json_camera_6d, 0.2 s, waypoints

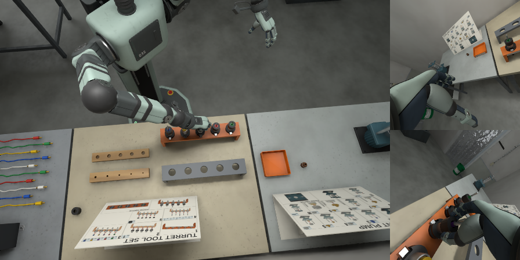R 23 -15 1001, 0 34 94, 98 -17 6, 37, tips 12 14 105, 20 64 106, 5 64 106, -8 34 56. L 265 -377 912, 0 34 94, -71 -66 24, 81, tips 13 10 103, 18 -89 104, 3 -89 105, -11 -90 102. Base. Camera 1087, 0 -34 -94
{"right": {"position": [0.023, -0.015, 1.001], "rotation": [-0.178, -0.924, 0.338, 0.984, -0.168, 0.060], "gripper": 0.037, "thumb": [0.012, 0.014, 0.105], "index": [0.020, 0.064, 0.106], "middle": [0.005, 0.064, 0.106], "ring": [-0.008, 0.034, 0.056]}, "left": {"position": [0.265, -0.377, 0.912], "rotation": [-0.705, 0.668, -0.238, -0.709, -0.663, 0.239], "gripper": 0.081, "thumb": [0.013, 0.010, 0.103], "index": [0.018, -0.089, 0.104], "middle": [0.003, -0.089, 0.105], "ring": [-0.011, -0.090, 0.102]}, "base": [0.000, 0.000, 0.000]}

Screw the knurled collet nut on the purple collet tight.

{"right": {"position": [0.023, -0.013, 1.002], "rotation": [-0.599, -0.752, 0.274, 0.800, -0.565, 0.199], "gripper": 0.037, "thumb": [0.013, 0.014, 0.105], "index": [0.020, 0.064, 0.105], "middle": [0.005, 0.065, 0.106], "ring": [-0.008, 0.034, 0.055]}, "left": {"position": [0.265, -0.377, 0.913], "rotation": [-0.705, 0.667, -0.239, -0.709, -0.663, 0.239], "gripper": 0.081, "thumb": [0.013, 0.010, 0.103], "index": [0.018, -0.089, 0.104], "middle": [0.003, -0.089, 0.105], "ring": [-0.011, -0.090, 0.102]}, "base": [0.000, 0.000, 0.000]}
